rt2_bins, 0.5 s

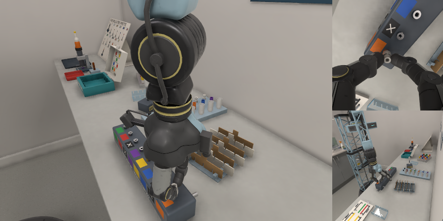R 541 -327 94, 4 4 -100, 81 59 6, 8, tips 0 -17 176, 30 111 167, 0 14 178, -30 111 167. Base. Camera 405 -584 434, 37 78 -50, 90 -44 -2

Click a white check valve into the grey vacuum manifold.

0 128 128 128 128 128 128 233 128 121 130 128 128 128 128 136 130 128 128 128 128 128 128
